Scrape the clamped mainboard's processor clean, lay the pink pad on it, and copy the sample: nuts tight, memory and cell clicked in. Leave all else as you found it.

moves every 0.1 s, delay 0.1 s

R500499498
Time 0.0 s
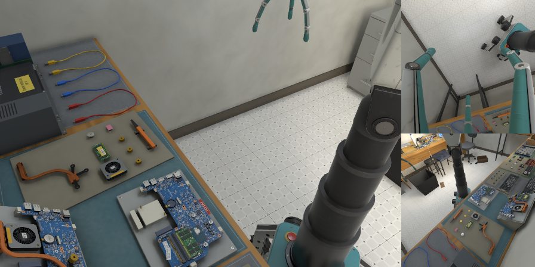C543 R569625510500600500459500409175t500404700i583548700m417548700e653526518

B500500503
B502498512
R500499499 B504496525
B505495537
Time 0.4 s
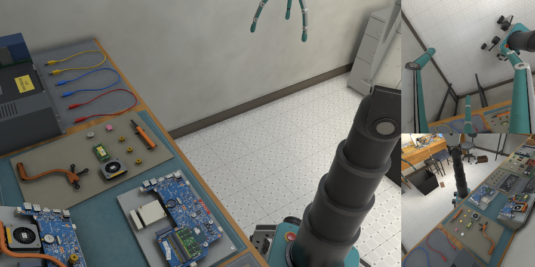C543 R566625509500600500461500408175t500404700i583548700m417548700e651526520

B507494548
B509493557
B510492565
B510491571
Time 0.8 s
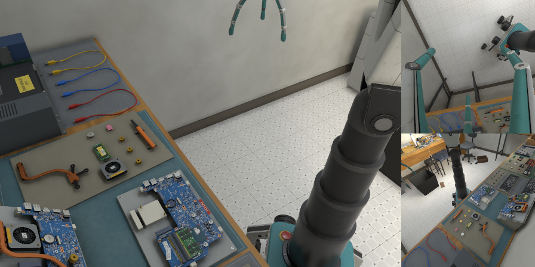C543 R548625508500600500473500404175t500404700i583548700m417548700e630526529

B511491575
B512491576
B512490576
B511490574
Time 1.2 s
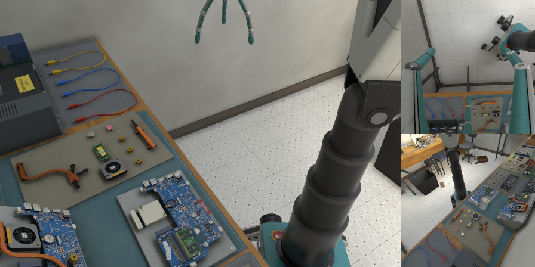C543 R515625498500600500498500400175t500404700i583548700m417548700e594526538

B511491570
B510492563
B508493554
R502498498 B506495545
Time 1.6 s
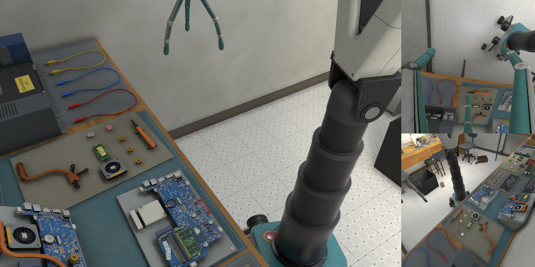C543 R493625486500600500517500401175t500404700i583548700m417548700e559526540

B505496534
B503497522
hold
hold
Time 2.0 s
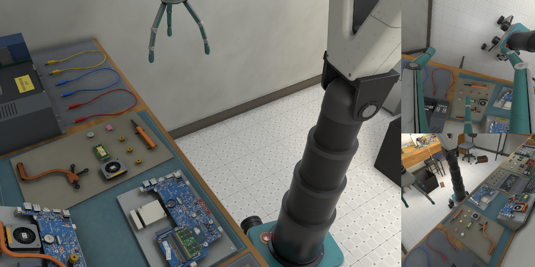C543 R481625476500600500527500404175t500404700i583548700m417548700e541526537

hold
hold
hold
hold
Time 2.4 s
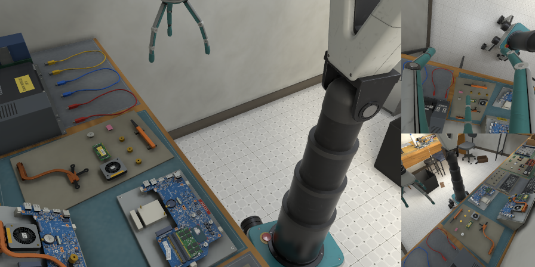C543 R481625476500600500527500404175t500404700i583548700m417548700e541526537

hold
R502499496499499500500
R502499491497497500500
R502499486495494500500
R502498481493492500500
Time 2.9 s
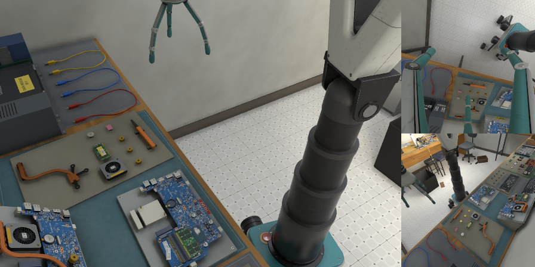C543 R482625475500600498529498404175t500404700i583548700m417548700e541526537

R502498475491490500500
R503497470488489500500
R503496465486487501500
R502494461484485502500
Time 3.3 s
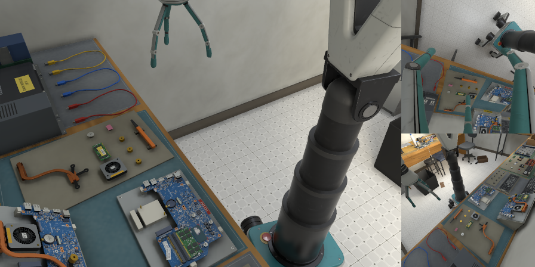C543 R482624467501599488540488409175t500404700i583548700m417548700e540527537

R501492457483484504500
R500489453481483505500
R499486450479482507500
R497482448478482508500
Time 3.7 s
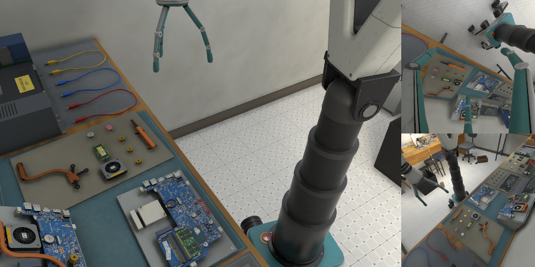C543 R482622451501595469556473422175t500404700i583548700m417548700e539529537

R495479447477482511500
R492475447476483513500
R488472448475484516500
R485469450475485518500
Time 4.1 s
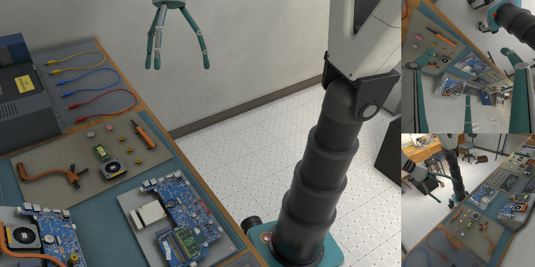C543 R480614433500584445574464444175t500404700i583548700m417548700e538532537

R481467452476487520500
R476465456477490522500
R471464461479493524500
R467465466481496526500
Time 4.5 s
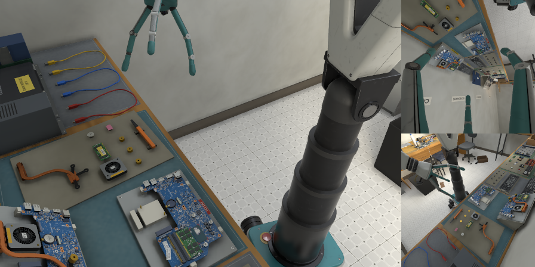C543 R472602416493565424589470465175t500404700i583548700m417548700e535536536

R463468473484499527500
R459472479487502528500
R455478485491505528500
R453484491495507527500
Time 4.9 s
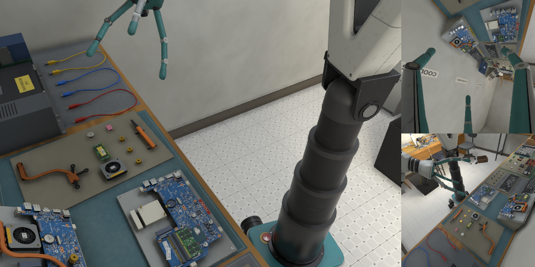C543 R459591407477546414595492470175t500404700i583548700m417548700e533539536

R452492497500509526500e491511497
R452499503504510524500e490509496
R454508507509510522500e489508496
R457517511514510519500e489507495
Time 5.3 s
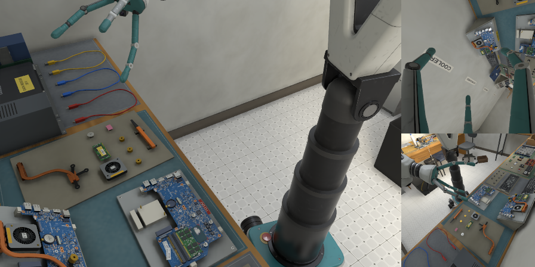C543 R442589408458536417591518462175t500404700i583548700m417548700e530543534

R461526515518510517500
R468536519523508514500
R475544522526506511500
R483550524529503508500
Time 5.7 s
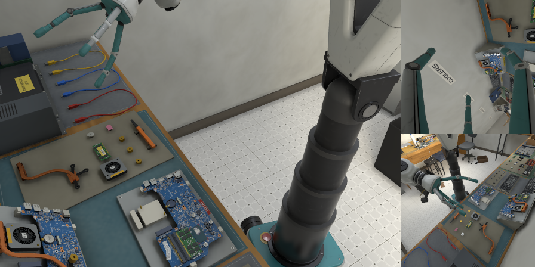C543 R428599414443542429581543460175t500404700i583548700m417548700e526546532

R491555526530501504500e491506495
R499554527530498500500e493506496
R508549528528496496500
R514539527524494493500
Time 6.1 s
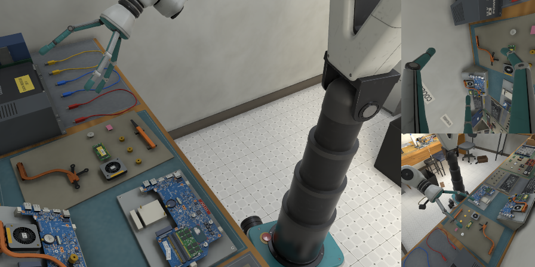C543 R424618424440560446579557476175t500404700i583548700m417548700e522548530

R516528523520493491500
R514515514518493489500
R511504503518494488500
R510494493519493488500
